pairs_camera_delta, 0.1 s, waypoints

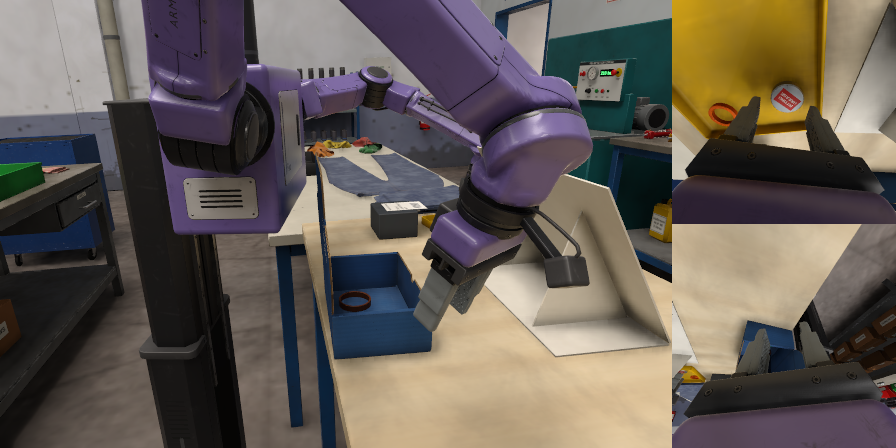R 120 91 474, -20 80 57, -78 22 -58, 44. L 360 -5 1145, -11 94 32, -7 31 -95, 64. Base. Camera 413, -4 -95 -31

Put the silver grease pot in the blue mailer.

R: position x=+1 y=-1 z=+0 rotation rx=-0.2 ry=-0.5 rz=-0.3 | L: position x=-5 y=+7 z=+3 rotation rx=+0.9 ry=+21.1 rz=+7.4 | base forward=+0 left=+0 turn_left=+0.0
